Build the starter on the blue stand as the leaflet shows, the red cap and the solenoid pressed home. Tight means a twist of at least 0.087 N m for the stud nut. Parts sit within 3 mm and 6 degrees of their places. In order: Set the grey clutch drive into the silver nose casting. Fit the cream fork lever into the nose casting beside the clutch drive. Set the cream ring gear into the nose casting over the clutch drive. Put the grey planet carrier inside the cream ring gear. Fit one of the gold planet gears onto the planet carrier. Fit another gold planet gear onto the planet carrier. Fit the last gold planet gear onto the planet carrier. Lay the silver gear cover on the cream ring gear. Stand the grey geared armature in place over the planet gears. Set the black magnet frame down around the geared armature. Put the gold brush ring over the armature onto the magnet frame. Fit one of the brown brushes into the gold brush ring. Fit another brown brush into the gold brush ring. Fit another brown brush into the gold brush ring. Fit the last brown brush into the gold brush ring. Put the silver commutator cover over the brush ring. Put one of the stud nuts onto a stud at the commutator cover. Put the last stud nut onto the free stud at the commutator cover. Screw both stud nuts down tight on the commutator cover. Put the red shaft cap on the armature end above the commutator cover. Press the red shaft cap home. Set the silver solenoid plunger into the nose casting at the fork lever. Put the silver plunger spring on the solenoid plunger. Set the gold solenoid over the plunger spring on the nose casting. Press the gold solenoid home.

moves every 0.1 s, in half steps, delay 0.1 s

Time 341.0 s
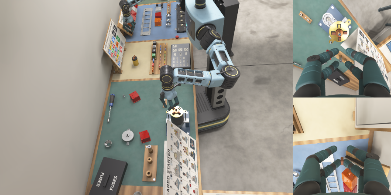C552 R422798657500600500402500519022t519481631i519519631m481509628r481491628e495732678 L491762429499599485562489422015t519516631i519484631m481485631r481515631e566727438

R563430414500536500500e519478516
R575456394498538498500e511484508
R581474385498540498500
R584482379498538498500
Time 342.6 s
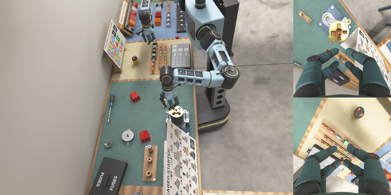C552 R465779584499600501447499585022t519481631i519519631m481509628r481491628e479727661 L491762428499599485562489422015t519516631i519484631m481485631r481515631e566727438

R591486385498538500500
R596484392498538500500e458488386 Le498498498
R597478408496536499500
R592472424496534499500
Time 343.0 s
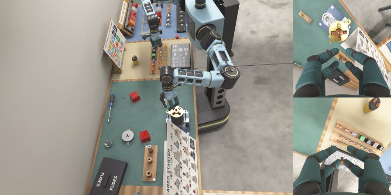C552 R479777566499600501466499594022t519481631i519519631m481509628r481491628e470726643 L491762428499599485562489422015t519516631i519484631m481485631r481515631e566727438

R575466447498528498500
R555464466498522498500
R532472484
R517484495
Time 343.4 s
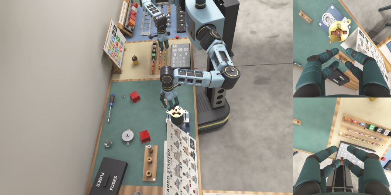C552 R490772557500600500480500598022t519481631i519519631m481509628r481491628e467723630 L491762428499599485562489422015t519516631i519484631m481485631r481515631e566727438

hold
hold
hold
hold
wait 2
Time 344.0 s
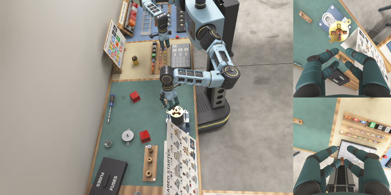C552 R491771556501600500482500598022t519481631i519519631m481509628r481491628e467722629 L491762428499599485562489422015t519516631i519484631m481485631r481515631e566727438

hold
R501500504
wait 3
L504488503
L504478503
L502472502
L502474502
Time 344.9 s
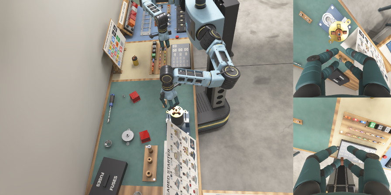C552 R491771556501600500482500598022t519481631i519519631m481509628r481491628e467722629 L492760428499599485562489422015t519516631i519484631m481485631r481515631e566726438

hold
L502490502
hold
hold
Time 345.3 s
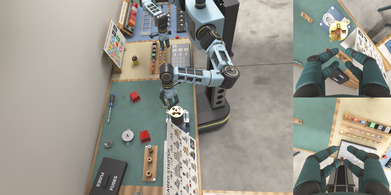C552 R491771556501600500482500598022t519481631i519519631m481509628r481491628e467722629 L491758428499599485562489422015t519516631i519484631m481485631r481515631e566726438

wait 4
L503498505
hold
hold
hold
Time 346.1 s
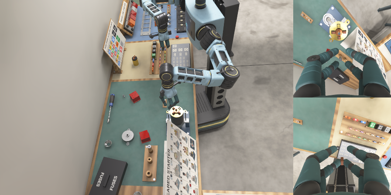C552 R491771556500600500482500598022t519481631i519519631m481509628r481491628e467722629 L492758428499599485562489422015t519516631i519484631m481485631r481515631e566726438

hold
B501502502
B505508508
B510518516
B515528525
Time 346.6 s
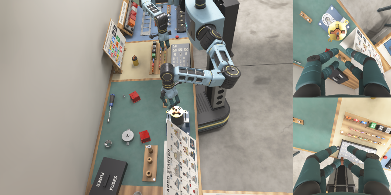C552 R491771554500600500480501598022t519481631i519519631m481509628r481491628e466722627 L493757426499599485563489423015t519516631i519484631m481485631r481515631e566726437

B519537533
B523545541
B526552547
B528557552
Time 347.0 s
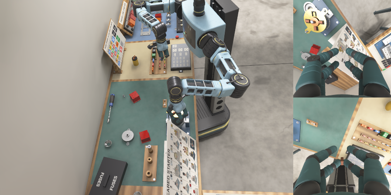C552 R487771529501600500471500596022t519481631i519519631m481509628r481491628e457722603 L502758402501599485571489430015t519516631i519484631m481485631r481515631e573726422

B529560555
B531562556
B531563557
B530562556
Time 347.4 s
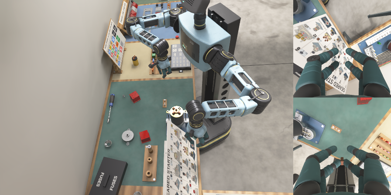C552 R488771490500600500456500590022t519481631i519519631m481509628r481491628e446722560 L522758367503599486581489442015t519516631i519484631m481485631r481515631e589726399

B529559553
B527555549
B524549544
B521541538
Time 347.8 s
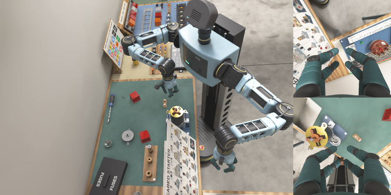C552 R494771454500600500443500582022t519481631i519519631m481509628r481491628e442722515 L546758337505599486588490455015t519516631i519484631m481485631r481515631e608726379

B517532530
B512523521
B507514512
hold
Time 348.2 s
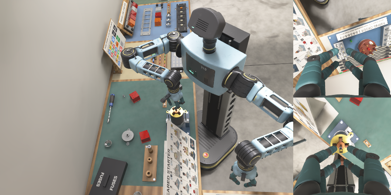C552 R499771435500600501437500577022t519481631i519519631m481509628r481491628e443722490 L561758323506599487592490462015t519516631i519484631m481485631r481515631e621726368

hold
hold
hold
hold
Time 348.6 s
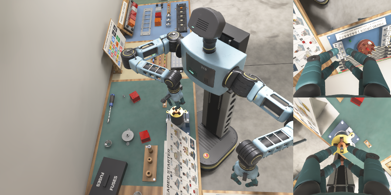C552 R499771436501600500437500577022t519481631i519519631m481509628r481491628e443722487 L561757324506599486592489462015t519516631i519484631m481485631r481515631e622726367

R504522498502496501500
R504544501502494501500
R503556503502492501500
R503554503500492500500
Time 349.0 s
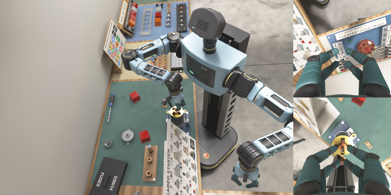C552 R500775435500600501435499576022t519481631i519519631m481509628r481491628e444723486 L562758323506599487592489462015t519516631i519484631m481485631r481515631e622726367

R503538503499494502500
hold
hold
hold
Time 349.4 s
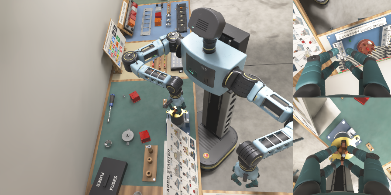C552 R500781435499600501433499574022t519481631i519519631m481509628r481491628e444727486 L561758323506599487592489462015t519516631i519484631m481485631r481515631e622726367

R500500503500500500500
hold
R499502502
R499504504503502500500
R498508506504502501500
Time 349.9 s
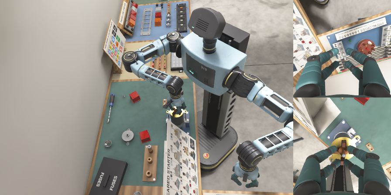C552 R500781435499600501433499574022t519481631i519519631m481509628r481491628e444727485 L561758323506599487592489462015t519516631i519484631m481485631r481515631e622726367

R498510506506504502500
R498512506
R499514504
R499514504
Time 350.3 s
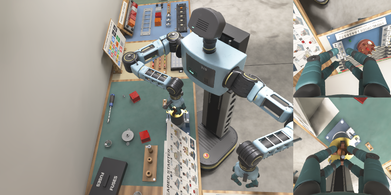C552 R500783435499600504434496575022t519481631i519519631m481509628r481491628e444727485 L561758323506599487592489462015t519516631i519484631m481485631r481515631e622726367

R500514503
R500512503
hold
hold
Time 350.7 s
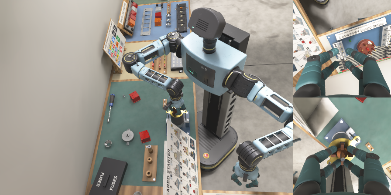C552 R500785435498600504434496575022t519481631i519519631m481509628r481491628e444729485 L561758323506599487592489462015t519516631i519484631m481485631r481515631e622726367

hold
hold
Rm500511499r500489499
Rm500511498r500489498
Rm500510497r500490497
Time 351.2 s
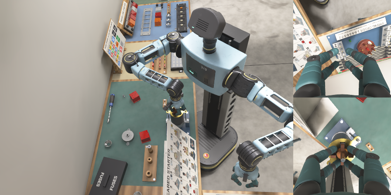C552 R500785435498600504434496575022t519481631i519519631m481511627r481488627e444729485 L561758323506599487592489462015t519516631i519484631m481485631r481515631e622726367

Rm500507500r500493500
Rm500500503r500500503
Rm500497504r500504504
Rm500496504r500504504
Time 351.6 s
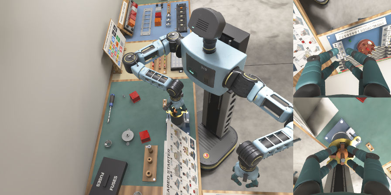C552 R500785435498600504434496575022t519481631i519519631m481519629r481481628e444729485 L561758323506599487592489462015t519516631i519484631m481485631r481515631e622726367

hold
hold
Rr500501501
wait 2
R500486503
R500470503
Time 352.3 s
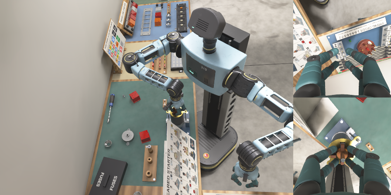C552 R500785435498600504434496575022t519481631i519519631m481516631r481484631e444729485 L561758323506599487592489462015t519516631i519484631m481485631r481515631e622726367

R500450503
R500438503
R500438503
R500446503
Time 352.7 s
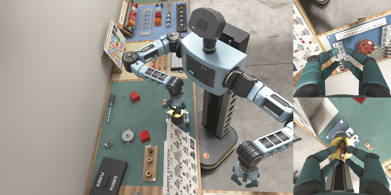C552 R500779435498600504434496575022t519481631i519519631m481516631r481484631e444726485 L561758323506599487592489462015t519516631i519484631m481485631r481515631e622726367

R500464503
hold
hold
hold
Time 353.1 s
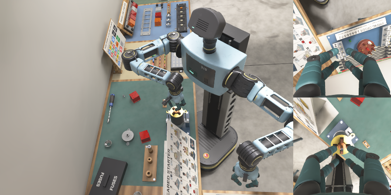C552 R500772435498600504434496575022t519481631i519519631m481516631r481484631e444723485 L561758323506599487592489462015t519516631i519484631m481485631r481515631e622726367

hold
R477490499500506500500t500495500i500505500m500509500r500491500
R451482496500512500500t500483500i500517500m500521500r500479500
R414478491500520500500t500472500i500528500m500531500r500468499
R388484488500524500500t500475500i500526500m500527500r500473499
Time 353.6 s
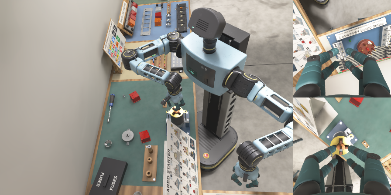C552 R497771435499600504436496577032t519475631i519524631m481523631r481478632e444722486 L562758323506599487592489462015t519516631i519484631m481485631r481515631e622726367

R369504486499528502500
R363526483497530500500
R365550485497532500500
R368566484497532500500r500498500
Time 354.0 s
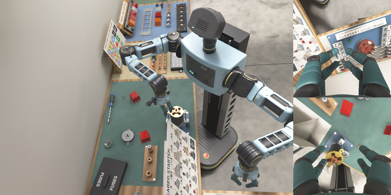C552 R478771432500600504447496585081t519451631i519548631m481548631r481452631e440723496 L561758323506599487592489462015t519516631i519484631m481485631r481515631e622726367

R371578484499532502500
R372582485497532503500
R374584487497532503500
R374584487497532503500
